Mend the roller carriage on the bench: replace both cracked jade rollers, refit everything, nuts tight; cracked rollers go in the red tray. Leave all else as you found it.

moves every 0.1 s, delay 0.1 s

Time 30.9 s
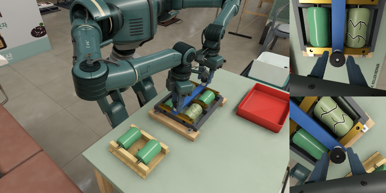C539 R532623394500600500515500401039e468566355 L567624438500600500449500586039e603554503

R500499500500554500500e499502500 L500499500500554500500
R500500500500554500500 L500500500500554500500
R500501500499554500500 L500501500500554500500
R500501500499555500500 L500500500500555500500
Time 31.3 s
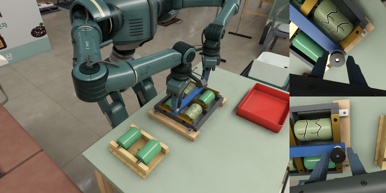C539 R532622394500600500437500422039e468567355 L567624438500600500529500596039e603553503

R500500500500555500500e500501500 L501499500500555499500
R500500500500554500500 L500500500500554499500
R500500500500554500500 L500500500500554500500e499496498
R500500500500554500500 L500500500501554500500
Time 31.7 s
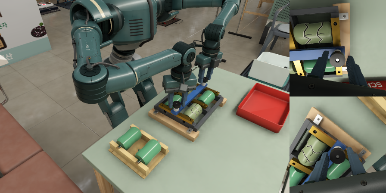C539 R532623394500600499400500494039e468568355 L567624438500600500590500543039e603554503

R500500500500554500500 L500500500500554500500
R500500500500551500500 L500500500500551500500
R500500500500531500500 L500500500500531500500
R500500500500510500500 L500500500500511500500
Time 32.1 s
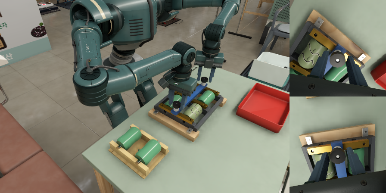C539 R532622394500600500424500565039e468570355 L568624438500600500595500469039e603553503

hold
R500500500500500500500
R500500500500500500485 L500500500500499500485
R500500500500498500500 L500500500500497500500
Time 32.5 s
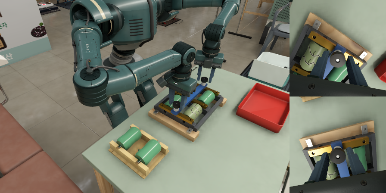C539 R532622394500600500426500568039e468571355 L568624438500600500594500465038e603553503

R500499500500493500500 L500500500500492500500
R500499500500474500500 L500500500500475500500
R500499500500455500500 L500500500500456500500e500498500
R500499500500447500500 L500500500500447500500
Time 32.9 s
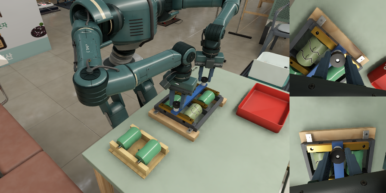C539 R532622394500600500410500544031e468570355 L568624438500600500600500492030e603553503

R500499500500446500500e501491499 L500500500500446500500
R500499500500446500500 L500500500500446500500
R500499500500446500500 L500500500500445500500
R500499500500446500500 L500500500500445500500
